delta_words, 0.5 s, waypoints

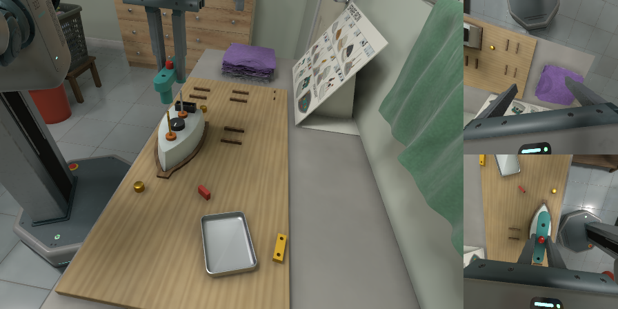R -107 232 490, 0 100 0, -98 0 17, 27. L 16 185 908, 0 100 0, -28 0 96, 128. Base. Camera 448, 4 68 73, 100 -6 0

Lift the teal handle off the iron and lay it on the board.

R right 53 down 15 near 28 cw 18 close 10 L right 0 tipaway 0 B500500500
